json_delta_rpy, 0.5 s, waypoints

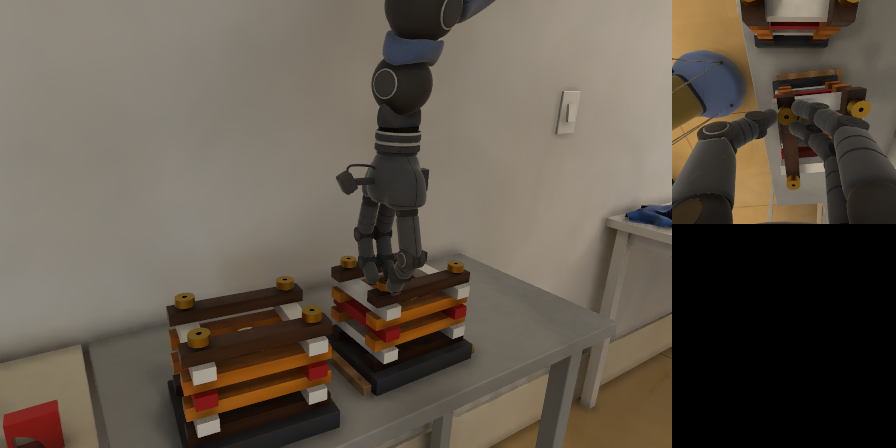R 614 -140 180, 0 1 -100, 90 -44 0, 16, tips 0 -20 176, 15 19 178, -15 18 178. Base. Camera 261 379 456, 63 -72 -31, -75 -66 2

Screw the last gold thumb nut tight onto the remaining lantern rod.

{"arm": {"position": {"x": 2.3, "y": 0.6, "z": -1.0}, "rotation": {"roll": 0.1, "pitch": 0.3, "yaw": -52.2}, "grip": 0.00, "thumb": {"thumb_x": 0.0, "thumb_y": 19.6, "thumb_z": -7.8}, "index": {"index_x": 0.0, "index_y": -15.2, "index_z": -4.8}, "middle": {"middle_x": 0.0, "middle_y": -15.4, "middle_z": -6.1}}}
